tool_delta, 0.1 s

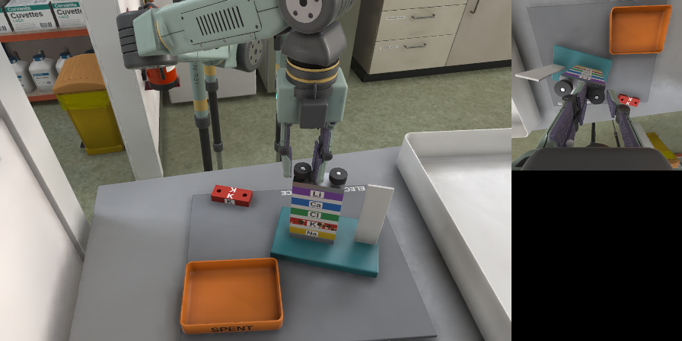R 65 374 425, 0 100 0, -100 0 -1, 34. Base. Camera 559, -1 67 74, 100 2 0

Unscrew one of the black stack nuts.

R500500500500500559500 B500500500
